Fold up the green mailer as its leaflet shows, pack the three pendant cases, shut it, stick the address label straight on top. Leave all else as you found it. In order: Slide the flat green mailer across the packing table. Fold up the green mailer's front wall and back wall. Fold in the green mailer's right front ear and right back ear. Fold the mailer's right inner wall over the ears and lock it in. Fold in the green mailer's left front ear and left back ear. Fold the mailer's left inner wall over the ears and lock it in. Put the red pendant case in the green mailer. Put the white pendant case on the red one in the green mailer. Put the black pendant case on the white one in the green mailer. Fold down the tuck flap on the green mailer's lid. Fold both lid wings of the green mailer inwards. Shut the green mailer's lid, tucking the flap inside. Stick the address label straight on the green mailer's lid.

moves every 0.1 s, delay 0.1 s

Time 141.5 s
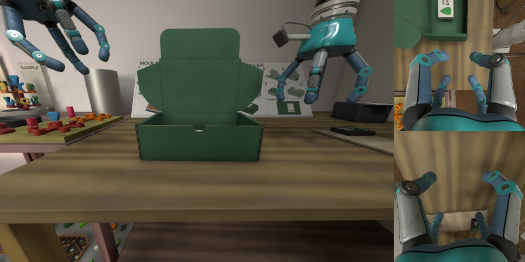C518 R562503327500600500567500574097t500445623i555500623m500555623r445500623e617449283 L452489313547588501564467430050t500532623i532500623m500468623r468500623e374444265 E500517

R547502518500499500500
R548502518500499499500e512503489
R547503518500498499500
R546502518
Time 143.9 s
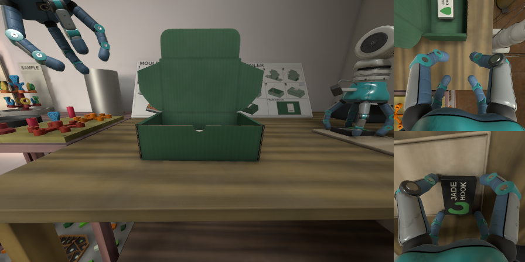C518 R613526349500600501563499577090t500448623i550500623m500551623r449500623e627464278 L452488313547588501564467430050t500532623i532500623m500468623r468500623e374444265 E500517

Rt500505500i496500500m500496500r505500500
Rt500513500i488500500m500488500r513500500
Ri487500500
R501502498t500509500m500489500r511500500
Rt500500499i497500501m500497500r502500500
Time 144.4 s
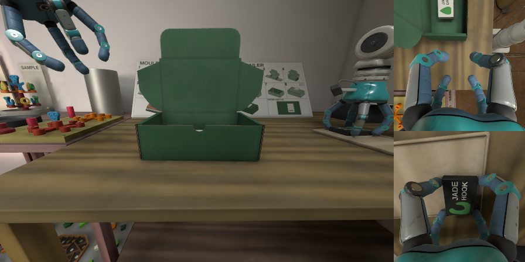C518 R612526349499600501563499577074t500457623i547500623m500545623r457500623e627464278 L452488313547588501564467430050t500532623i532500623m500468623r468500623e374444265 E500517

Rt500503499i492500500m500492499r508500499
R502501498t500506499i488500499m500488498r511500498
R502494498
R501486498
R500474499i490500500
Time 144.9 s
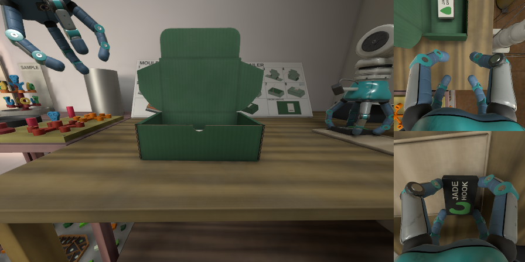C518 R613525349500600500563500577072t500458623i545500623m500544623r458500623e627464278 L452488313547588501564467430050t500532623i532500623m500468623r468500623e374444264 E500517

R500467499
R500465500
R500467500
R500473499
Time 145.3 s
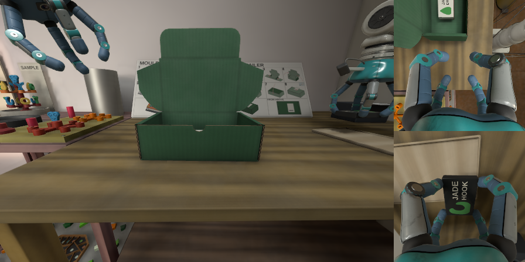C518 R613512349500600500563500577072t500458623i545500623m500544623r458500623e627459278 L452488313547588501564467430050t500532623i532500623m500468623r468500623e374444265 E500517

R500481499
R500490499
hold
hold
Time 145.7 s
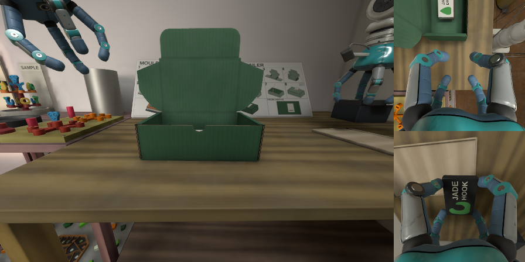C518 R613505349500600500563500577072t500458623i545500623m500544623r458500623e626456278 L452488313547588501564467430050t500532623i532500623m500468623r468500623e374444265 E500517

hold
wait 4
R489498494
R476497489
R464496484500501500500
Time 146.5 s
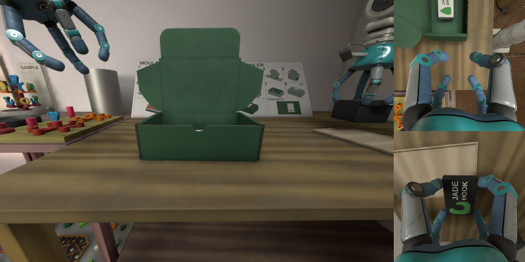C518 R609505347500600500563500577072t500458623i545500623m500544623r458500623e626456277 L452488313547588501564467430050t500532623i532500623m500468623r468500623e374444264 E500517

R455496481i490501499m499489499r510501499
R452496479500501500500i490501499m499489499r510501499e498492499
R451495479500501500500i490501499m499489499r511501499e495491502
R451495479500502500500i490501499m498489499r511501499e492492505
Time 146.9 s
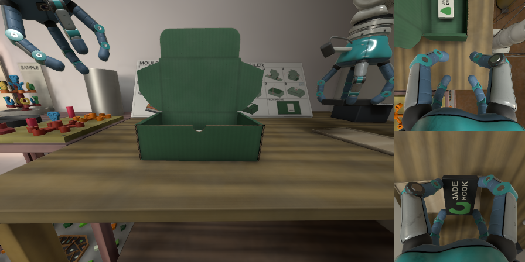C518 R591505339500600500565500576072t500458623i545500623m500544623r457500623e626454276 L452488313547588501564467430050t500532623i532500623m500468623r468500623e374444264 E500517

R451496480i490501499m498489499r511501499e489492508
R451496480500501500500i490501499m498489499r511501499e487493510
R451496480500502500500i490501498m498489498r511501498
R451496481i491501498m498489498r511501498
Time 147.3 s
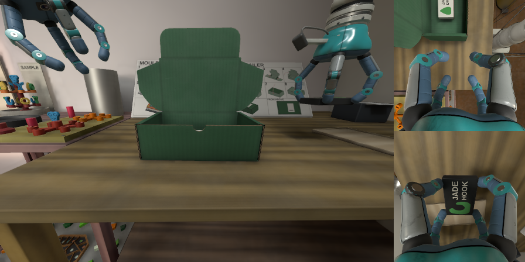C518 R569503330500600500566500575072t500458623i545500623m500544623r458500623e622450279 L452488313547588501564467430050t500532623i532500623m500468623r468500623e374444265 E500517

R451497483i491501499m498489499r511501499
R449498488500501500500i491501500m498489499r510501499
R448499493500502500500i491501500m498489499r510501499
R448499498500502501500i491501499m498489498r511501498e462496521
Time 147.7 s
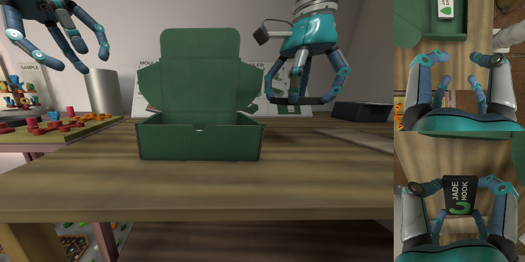C518 R550503324501600500567500574072t500458623i545500623m500544623r458500623e611448287 L452488313547588501564467430050t500532623i532500623m500468623r468500623e374444265 E500517

R448500501i491501499m498489499r511501499e458497520
R447500502500501500500i491501499m498489499r511501499e456499518
R447501502501501500500i491501499m498489499r510501499e453501516
R448501502501501500500i491501499m498488498r511501498e452502513
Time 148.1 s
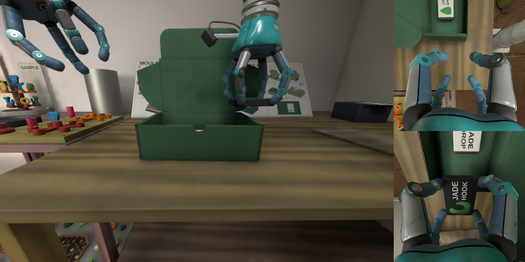C518 R524503324500600499569500572072t500458623i545500623m500544623r458500623e593447295 L452488313547589501564467430050t500532623i532500623m500468623r468500623e374444264 E500517

R451503502500502500500i491501499m498488498r511501498e453504510
R460515503i491501499m498489499r511501499
R473527505i491501499m498489499r510501499
R486530505501500501500i491501499m498489499r510501499
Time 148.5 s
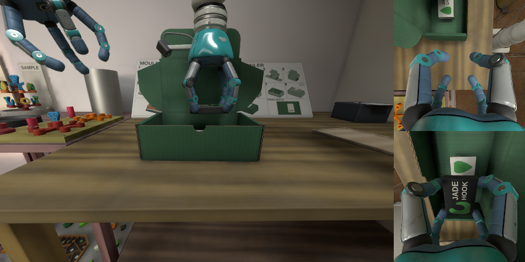C518 R506507325501600499571500571072t500458623i545500623m500543623r458500623e573450300 L452488313547588501564467430050t500532623i532500623m500468623r468500623e374444265 E500517

R493526503i491501499m498488498r511501498
R497517500i491501499m498488498r511501498
R500508499t500504500i493501499m498491499r508501499
R501503499t500501500i498500500m499497500r503500500
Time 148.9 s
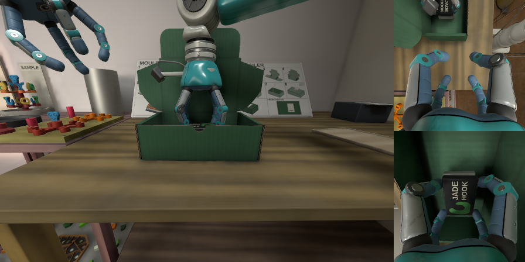C518 R501519326500600500571500571072t500458623i545500623m500543623r458500623e569456301 L452489313547588501564467430050t500532623i532500623m500468623r468500623e374444264 E500517

Rt500499500i501500500m500501500r499500500
R500499499t500498500i502500500m500502500r498500500
Rt500497500i503500500m500503500r497500500
Rt500496500i504500500m500504500r496500500
Rt500491500i508500500m500508500r491500500
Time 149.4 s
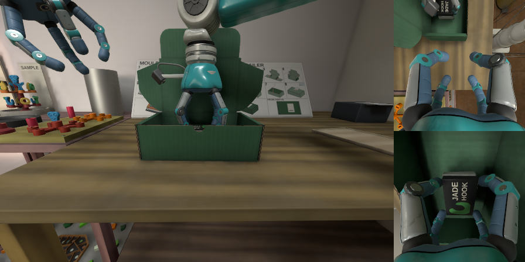C518 R502519326500600500571500571078t500455623i548500623m500546623r455500623e569457302 L452489313547588501564467430050t500532623i532500623m500468623r468500623e374444264 E500517

Rt500493500i505500500m500506500r493500500
Ri502500500m500503500r496500500
Ri499500500
R500497499
R502489498
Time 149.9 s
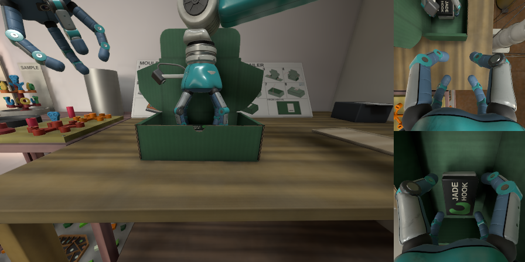C518 R502519326500600500571500571091t500448623i553500623m500552623r448500623e569457302 L452489313547588501564467430050t500532623i532500623m500468623r468500623e374444264 E500517

R504479497
R506470494
R509465491t500504500i496500500m500496500r504500500
R510473488i494500500m500495500r505500500
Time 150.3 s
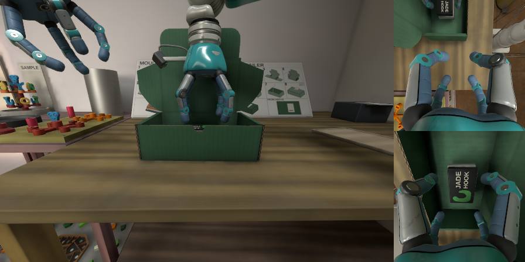C518 R503512325500600500571500571091t500448623i552500623m500552623r448500623e571453300 L452489313547588501564467430050t500532623i532500623m500468623r468500623e374444264 E500517

R509485486t500503500i497500500m500498500r503500500
R508494486t500503500i495500500m500495500r505500500
R508497487t500506500i495500500r505500500
R507498486t500507500i495500500m500495500r505500500
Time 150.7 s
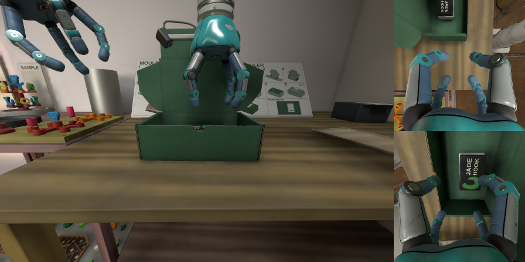C518 R508505319500600500571500571081t500453623i547500623m500547623r453500623e576448299 L452489313547588501564467430050t500532623i532500623m500468623r468500623e374444264 E500517

R507499486t500504500i495500500m500495500r505500500
R507499486t500505500i495500500m500495500r505500500e508495497
R508499487t500505500i495500500m500492500r505500500e509494496
R508499487t500505500i495500500m500495500r505500500
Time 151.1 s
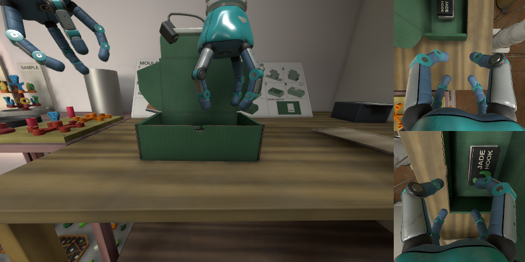C518 R510505314500600500571500571071t500459623i542500623m500542623r458500623e581446298 L452489313547588501564467430050t500532623i532500623m500468623r468500623e374444264 E500517

R507500487t500505500i495500500m500495500r505500500
R505499489t500505500i495500500m500495500r505500500
R504499492t500505500i495500500m500495500r505500500
R502499495t500501500i498500500m500498500r502500500
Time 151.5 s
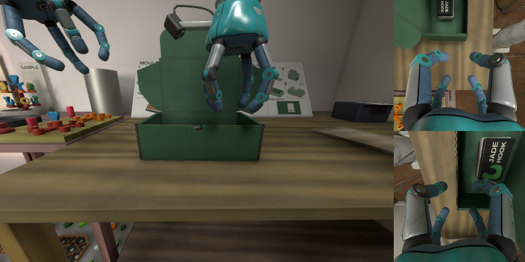C518 R514505309500600500571500571056t500466623i536500623m500535623r464500623e584445296 L452488313547588501564467430050t500532623i532500623m500468623r468500623e374444264 E500517

Rt500505499i493500499m500492498r508500498
Rt500501500i498500500m500498500r502500500
Rt500504499i495500499m500495499r505500499
Rt500499500i501500500m500501500r499500500 L499497500500500499500t500499500i499500500m500502500r501500500
